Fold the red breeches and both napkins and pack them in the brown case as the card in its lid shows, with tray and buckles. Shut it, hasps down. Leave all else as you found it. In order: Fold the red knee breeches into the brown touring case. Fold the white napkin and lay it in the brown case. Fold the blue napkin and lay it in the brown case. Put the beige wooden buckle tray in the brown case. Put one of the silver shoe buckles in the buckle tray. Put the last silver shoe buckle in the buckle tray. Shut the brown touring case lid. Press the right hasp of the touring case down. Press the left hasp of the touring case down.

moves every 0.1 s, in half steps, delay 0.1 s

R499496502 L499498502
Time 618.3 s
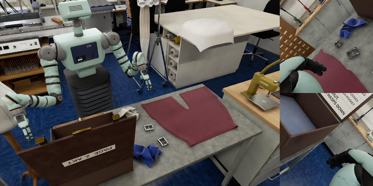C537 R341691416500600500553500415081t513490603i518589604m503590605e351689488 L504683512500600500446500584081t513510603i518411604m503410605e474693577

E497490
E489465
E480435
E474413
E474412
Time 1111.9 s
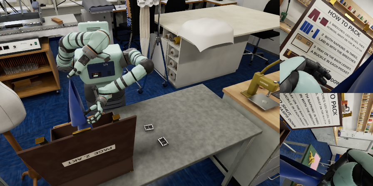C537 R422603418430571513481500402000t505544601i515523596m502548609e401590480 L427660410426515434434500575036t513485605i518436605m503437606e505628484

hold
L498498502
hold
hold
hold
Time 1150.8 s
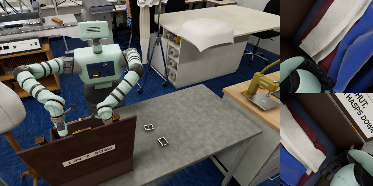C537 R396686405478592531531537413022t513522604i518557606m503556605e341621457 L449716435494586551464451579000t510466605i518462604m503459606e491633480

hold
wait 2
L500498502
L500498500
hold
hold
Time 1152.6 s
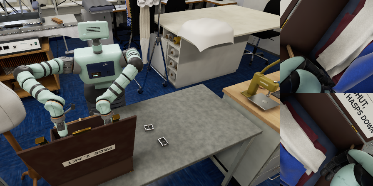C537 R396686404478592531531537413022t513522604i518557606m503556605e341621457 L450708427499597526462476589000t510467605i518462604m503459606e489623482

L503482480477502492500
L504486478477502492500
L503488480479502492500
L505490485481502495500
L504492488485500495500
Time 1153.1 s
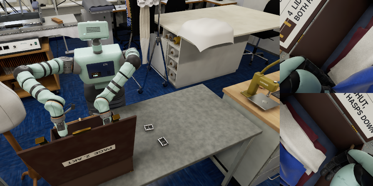C537 R396686404478592531531537413022t513522604i518557606m503556605e341621457 L451705419507600504463499593000t510467605i518462604m503460606e486620483

L503494492490500496500
L503496496494500499500
hold
hold
hold
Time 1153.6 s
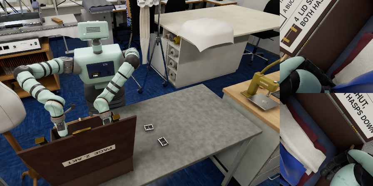C537 R396686404478592531531537413022t513522604i518557606m503556605e341621457 L451704417509599496464507593000t510467605i518462604m503460606e484619483

hold
L502500502498500500500
L502502502494500497500
L504506501493502495500
L504510501491502494500
L506514503487500494500
L505514505485500493500
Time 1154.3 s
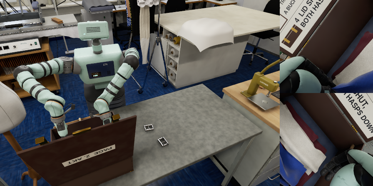C537 R396686404478592531531537413022t513522604i518557606m503556605e341621457 L452706416512599491465513593000t510467605i518462604m503460606e483620482

L503512507487502494500
L501508506490502496500e484508497
L500506510498500498500
L499506516
L499506520504498501500
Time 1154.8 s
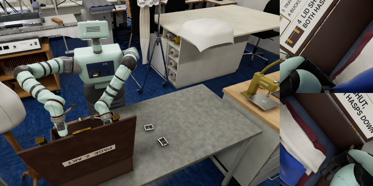C537 R396686404478592531531537413022t513522604i518557606m503556605e341621457 L452710417517597482466523591000t510467605i518462604m503460606e479622482

L496504522506498501500
L494504523506500501500
L494504523506500501500
L494504521506500503500
L495504519508500503500
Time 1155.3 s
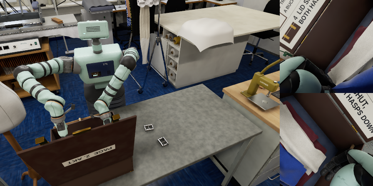C537 R396686404478592531531537413022t513522604i518557606m503556605e341621457 L451712422516598487465518592000t510467605i518462604m503460606e479621482

L497506520512498504500
L497506520513498504500
L497504518513498504500
L497506518512498504500
L497506518512498504500
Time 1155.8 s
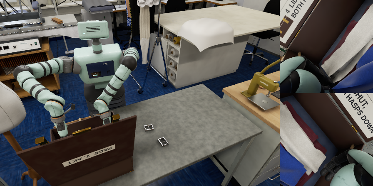C537 R396686404478592531531537413022t513522604i518557606m503556605e341621457 L449715427513599497464507593000t510466605i518462604m503460606e480621482

L497506518513498504500
L497506516512500504500
L498504514510500504500
L498502510508498503500
L501502508506498501500
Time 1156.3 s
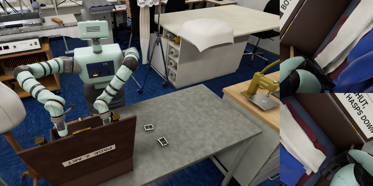C537 R396686404478592531531537413022t513522604i518557606m503556605e341621457 L448717432509599508463496593000t510466605i518462604m503460606e482623482

hold
hold
hold
L499500506506500503500
L498502510511500506500
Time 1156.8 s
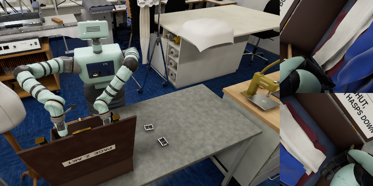C537 R396686404478592531531537413022t513522604i518557606m503556605e341621457 L448718433509599512462492592000t510466605i518462604m503460606e482623482

L500502510513498506500
L500502510513498506500
L500504510513498506500
L500502510513498506500
L501500508
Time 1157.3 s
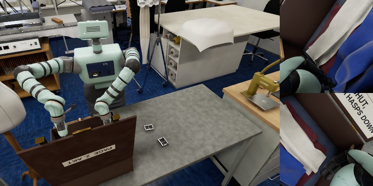C537 R396686404478592531531537413022t513522604i518557606m503556605e341621457 L447719435503597524462478590000t510466605i518462604m503459606e485626481

L501498504502500500500
hold
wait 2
L499498506m502514491
L496498510502498500500t507470484i498514492m501508494
L496496510508498501500t504493495i500494500m501494498
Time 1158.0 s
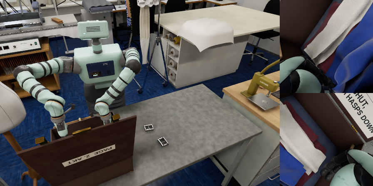C537 R396686404478592531531537413022t513522604i518557606m503556605e341621457 L447720436502596527462476589000t510466605i518462604m503459606e486626481

L497494506513498504500t503512500i500480502m501486500
L499494506515498507500t504516500i500480501m502483500
L501492506517498507500t503518501i499481500m501484500
L501492506517498507500t501509500i500493499m500492500
L499494506515498507500t500503500i500499500m500498500
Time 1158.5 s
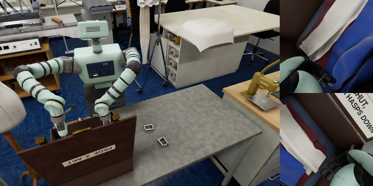C537 R396686404478592531531537413022t513522604i518557606m503556605e341621457 L445719438497592538461464585024t513479605i518441605m503442605e487629481

L499494508511498506500t499500500
L498496510509498506500
L498498510510498504500
L498496510508498503500
L498496512508500503500
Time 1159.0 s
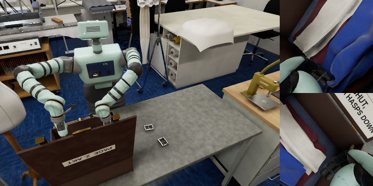C537 R396686405478592531531537413022t513522604i518557606m503556605e341621457 L445718440492587549462452579029t513482604i518440605m503440605e489631480

L498496512508500503500
L498498512
L498498512
L498496510
hold
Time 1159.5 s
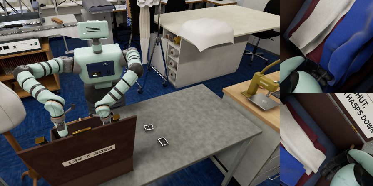C537 R396686404478592531531537413022t513522604i518557606m503556605e341621457 L444718442490584553462448577029t513482604i518440605m503440605e489632480

hold
hold
L502486500
L503474496502500500500
L503460492
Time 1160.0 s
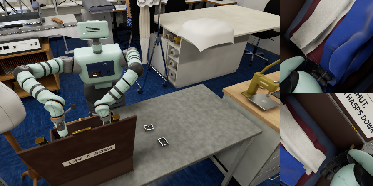C537 R396686404478592531531537413022t513522604i518557606m503556605e341621457 L444716442490584553462448576029t513482604i518440605m503440605e490631481

L504450490
L506448487498500502500
L507448485495500505500e505476505
L505448483493500505500
L504448478493500505500
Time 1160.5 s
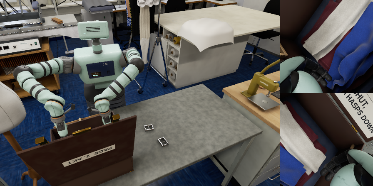C537 R396686405478592532531537413022t513522604i518557606m503556605e341621457 L444704438488585551464448577029t513482604i518440605m503440605e491625482

L504450476493500505500
L504452476493500505500
L504452474493500505500
L505456472493500505500
L504464476495500505500
